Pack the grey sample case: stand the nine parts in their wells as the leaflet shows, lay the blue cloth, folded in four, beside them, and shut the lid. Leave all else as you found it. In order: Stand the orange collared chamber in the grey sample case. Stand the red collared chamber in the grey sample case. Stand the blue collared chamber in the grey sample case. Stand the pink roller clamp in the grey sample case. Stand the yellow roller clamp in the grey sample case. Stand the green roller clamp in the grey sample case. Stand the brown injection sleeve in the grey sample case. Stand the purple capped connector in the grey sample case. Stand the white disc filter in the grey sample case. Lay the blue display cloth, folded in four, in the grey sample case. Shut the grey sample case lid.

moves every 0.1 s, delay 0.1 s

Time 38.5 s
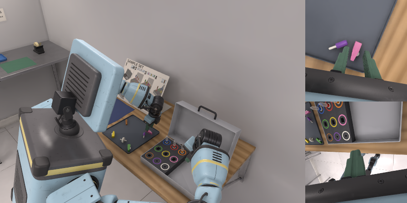C533 R539699441476589538568543442000e531660346 L495742543479596516560500580031e436659536

L502514499500500499500
L500509500
hold
L500500500
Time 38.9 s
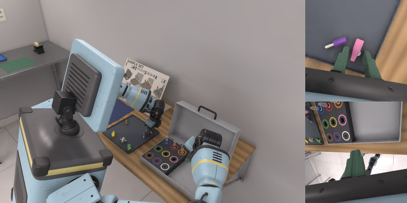C533 R539699441476589538568543441000e531660346 L497748543479597516560500580031e438663536

hold
L500500500500500500469
hold
hold
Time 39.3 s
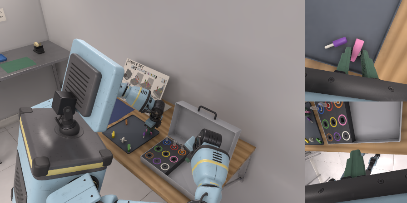C533 R539699440476589538568544442000e531660346 L497748543480597516560500580022e438663536

hold
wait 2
L501489501500501500500
L502479502499504500500
L507477509498516499500
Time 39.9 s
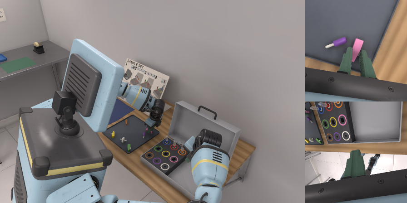C533 R539699441476589538568544441000e531660346 L497746543480597516561500579017e437662536

L512483516496528499500
L516490521496535499500
L518497523498538498500
L518501523499539498500
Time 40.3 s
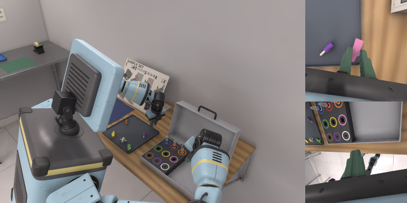C533 R539699441476589538568544441000e531660346 L503738550489598518589501545017e435660537

L518502523500539499500
L518504523501539499500
L517508521502538499500
L514513518503532499500
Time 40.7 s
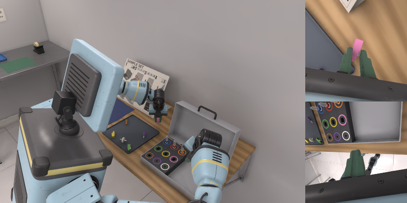C533 R539699440476589538568543441000e531660346 L510740560503598521599500487017e435664538

L510517514503524500500
L506519507502514500500
L502518502
L500511500
